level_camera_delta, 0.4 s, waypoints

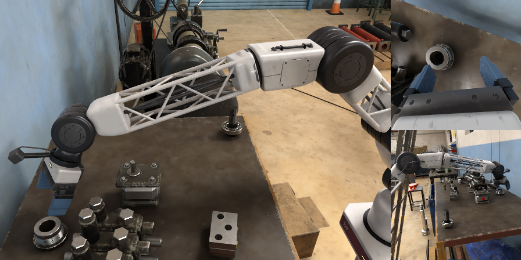R -339 588 571, -40 87 -28, -56 0 83, 94. Camera 1737, 1 57 82, 100 -1 0

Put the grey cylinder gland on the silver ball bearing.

R496502447506505492500
